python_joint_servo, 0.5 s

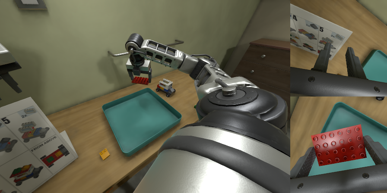R joints 59 69 -46 105 -118 107 89, 438 -435 949, 15 -31 -94, -90 -43 -1, 94. L joints 103 11 -79 80 -102 101 75, 522 13 1078, 39 6 -92, 14 -99 0, 30. Torso joints 362. Base. Head -50 40. Camera 95 -65 1244, 49 -58 -64, -76 -64 0
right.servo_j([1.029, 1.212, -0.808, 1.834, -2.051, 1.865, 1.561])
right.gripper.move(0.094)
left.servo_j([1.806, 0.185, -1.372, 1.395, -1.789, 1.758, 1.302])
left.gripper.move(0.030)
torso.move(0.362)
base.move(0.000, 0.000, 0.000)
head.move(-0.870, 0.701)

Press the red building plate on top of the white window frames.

right.servo_j([0.846, 1.536, -0.801, 1.791, -1.931, 1.645, 1.625])
right.gripper.move(0.085)
